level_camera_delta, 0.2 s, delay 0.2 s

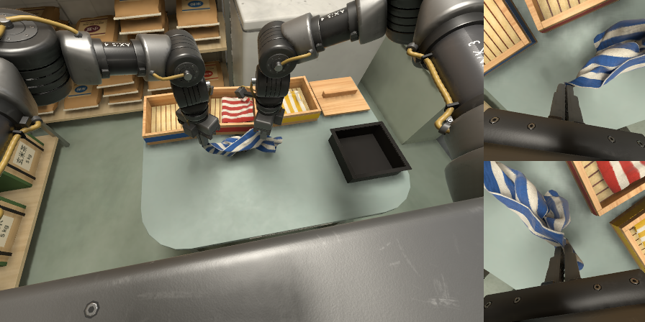R 69 566 415, 0 100 0, 30 0 95, 4. L -118 567 390, 0 100 0, 85 0 -53, 2. Camera 681, 0 87 49, 100 0 0

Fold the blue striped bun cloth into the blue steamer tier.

R502477503500501500496 L483476497500506500498
